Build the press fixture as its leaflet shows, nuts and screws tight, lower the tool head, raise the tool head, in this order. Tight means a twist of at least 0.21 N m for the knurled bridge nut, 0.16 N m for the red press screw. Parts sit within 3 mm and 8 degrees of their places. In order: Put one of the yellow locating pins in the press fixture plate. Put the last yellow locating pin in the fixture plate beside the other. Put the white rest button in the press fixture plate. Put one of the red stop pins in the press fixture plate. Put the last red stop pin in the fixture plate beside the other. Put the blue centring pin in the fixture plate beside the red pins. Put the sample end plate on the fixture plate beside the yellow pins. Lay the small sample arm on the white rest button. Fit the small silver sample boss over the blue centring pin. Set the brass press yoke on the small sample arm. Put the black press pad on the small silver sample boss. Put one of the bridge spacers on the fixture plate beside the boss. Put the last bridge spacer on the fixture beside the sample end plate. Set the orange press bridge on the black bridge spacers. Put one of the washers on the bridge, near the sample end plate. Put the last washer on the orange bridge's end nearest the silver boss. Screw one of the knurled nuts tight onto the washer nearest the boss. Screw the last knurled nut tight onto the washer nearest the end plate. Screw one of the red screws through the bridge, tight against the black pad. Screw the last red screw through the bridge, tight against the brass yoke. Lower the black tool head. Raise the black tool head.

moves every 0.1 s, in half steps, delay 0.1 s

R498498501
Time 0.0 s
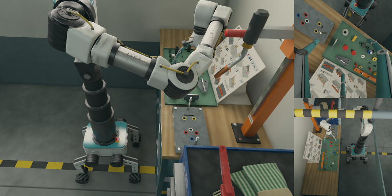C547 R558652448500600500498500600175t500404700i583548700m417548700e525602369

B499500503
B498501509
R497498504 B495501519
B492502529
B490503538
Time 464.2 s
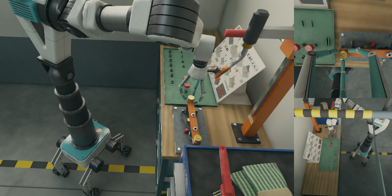C547 R556671416500600500454500411041t500473700i524514700m477513699e512545354

hold
hold
R496498500t500505500i495497500m504498500
R496498500500502500500
R496498500500504500500t500505500m504498500
R497498499500508500500t500505500i495497500m504498500
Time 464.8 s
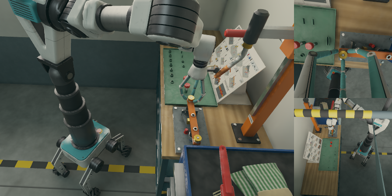C547 R556671416500600500455500411032t500477700i519511700m480512699e512545354

R497498499500512500500t500505500m504498500e501510497
R497498499500522500500t500501500i499500500
R497498499500562500500t500502499i497499499m501499500
R497498499500604500500t500514496i483491494m514491495
R498498501500636500500t500525491i470484487m526484488
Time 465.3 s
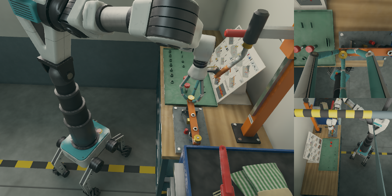C547 R556671416500600500436500423029t500479700i518510700m483511699e511546354

R498498501500650500500i472485488m525484489
R496496500499654498500t500522492e501506497
R496496500499656498500t500523492i471483487m526483488
R496496500500656500500
R496496500502656499500t500526490i468481485m530481486
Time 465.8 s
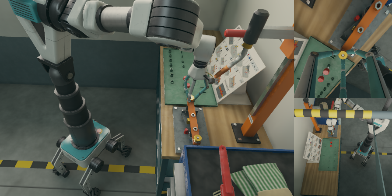C547 R556671416500600500402500518025t500481699i516510699m484510699e512546353

R496496500500656500500t500524491i470482486m528482487
R496496500500656500500t500521492i473484488m524484489e503508501
R496496500500658500500t500524491i470482486m528482487
R496496500500658500500t500527490i467480484m532480485
R496496500500656500500t500530488i463478481m535478482
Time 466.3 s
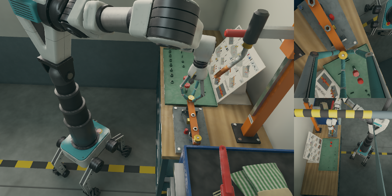C547 R556671416500600500473500596025t500481699i516510699m484510699e511546353

R496496500500656500500
R496496500500656500500e501508497
R496496500500656500500
R496496500500656500500
R496496500500656500500
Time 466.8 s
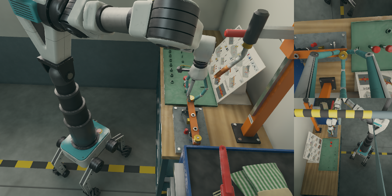C547 R556672416500600500574500567024t500482698i516510699m484510699e511547353

R496496500500656500500
R496496500500658500500e502508499
R496496500500658500500
R496496500500656500500
R496496500500656500500
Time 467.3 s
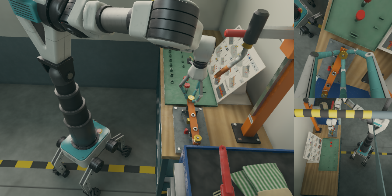C547 R556672416500600500593500463024t500482698i516510699m485511699e511547353

R496496500500656500500t500528489m534476481
R496496500500656500500e502508499
R496496500500648500500t500525491i465482484m529477485
R498496501500608500500t500527490i461483482m529475484
R500496500500562500500t500529489i457485481m527471484
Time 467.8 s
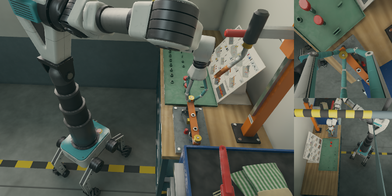C547 R555672416500600500512500401025t500482698i521505699m489513698e511547353

Ri455487481m525470484
Ri454489481m523468484
hold
Ri454490480m523467483
R499496498t500515495i477493492m514486493
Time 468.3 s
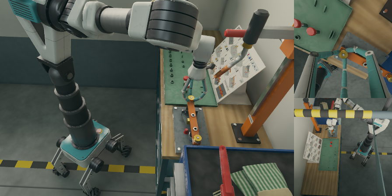C547 R555672416500600500495500400025t500482698i521505699m490513698e511547353

R497498499t500501500i500499500m501500500
R496498500500500500500t500499500i501500500m500501500
R497496499t500498500i501500500m498500500
R497486499t500498500i500501500m498500500
R497468499t500498500i501501500m497500500
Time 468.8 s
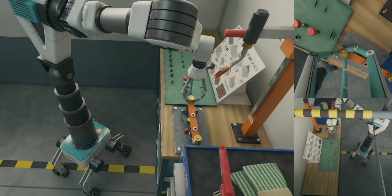C547 R555672416500600500495500400031t500479699i524506700m488515698e511547353

R497454504500484500500t500493500i504506500m491502501
R496450511502460499500t500492500i502506500m490501501
R497460517502436499500t500495501i501506500m491500501
R499476521500418500500i499503500
R500492524500408500500m497499500
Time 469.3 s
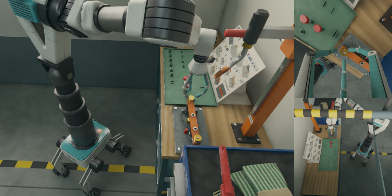C547 R555664418500600501518501402044t500471699i526513700m477516699e509545351

R501500526500402500500i499501500
R500504524501400497500e515524508
R499504525501400497500
R499504525501400497500
R499504525500402500500
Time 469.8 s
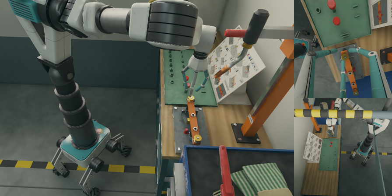C547 R556664423500600501577500436045t500471700i525514700m475515699e512548353

R499504525500400500500
R499504525501400497500
R499504525501400497500
R499504525501400497500
R499504525499400498500
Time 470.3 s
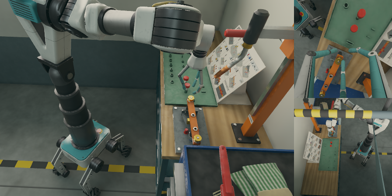C547 R556666428501600501600499502045t500471700i525514700m475515699e515551355

R500504524499402498500
R499504525499402498500
R499504525499400498500e513526509
R500504524501400497500
R501504526501400497500
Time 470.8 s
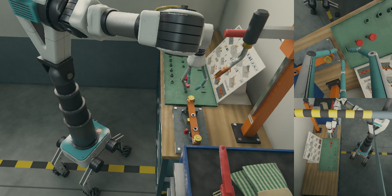C547 R557667433501600501574499567045t500471700i525514700m475515699e518555358

R500504524499400498500
R499504525499400498500
R499504525499400498500
R498504523500402496500
R498504523500402496500
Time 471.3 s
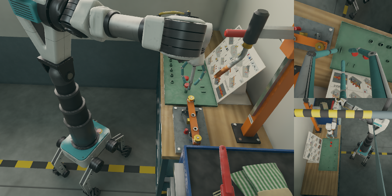C547 R557669438501600502512498599045t500471700i525514700m475515699e520559361

R499504525500400496500
R499504527498400496500
R499504525498400496500
R499504525498400496500
R500502522499400498500
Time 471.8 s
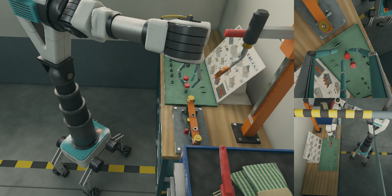C547 R558670444502600502444499583045t500471700i525514700m475515699e523563363

R500504524499400498500
R499504525499400498500
R500504524500402496500
R499502525500402496500
R500506522500402496500
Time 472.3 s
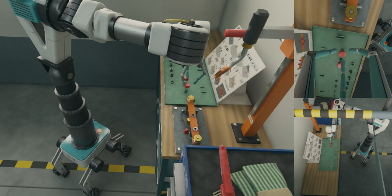C547 R558671449502600503404501527045t500471700i525514700m475515699e525567366

R498514523498404496500
R499522521499420498500
R498530514499448498500
R498526505
hold
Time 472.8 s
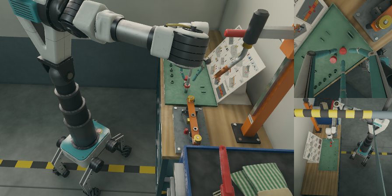C547 R558676453501600503404502472045t500471700i525514700m475515699e526572369

R497506499502496499500
hold
hold
hold
R497512499
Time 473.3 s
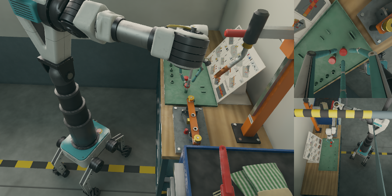C547 R559677453502600504405503469045t500471700i525514700m475515699e526572369

R499524498497500499500
R499534498
R498532501
R497520499
R497508499
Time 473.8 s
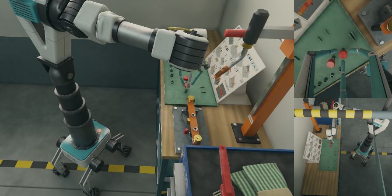C547 R559683453502600502405502469045t500471700i525514700m475515699e527575371

hold
hold
hold
Rt500506500i495497500m504497501
hold
Rt500506500i495497500m504497500
